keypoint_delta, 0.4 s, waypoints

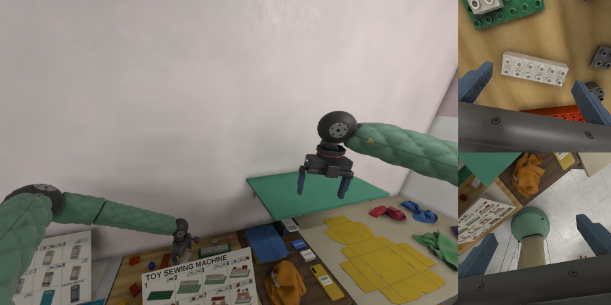R 290 293 410, 0 100 0, 99 0 -17, 110. L -247 826 574, 0 100 0, -30 0 -96, 110. Base. Camera 873, 0 36 93, 100 0 0

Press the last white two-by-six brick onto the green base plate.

R500499499499501499499501499 L500502500501500499501500499 B500500500
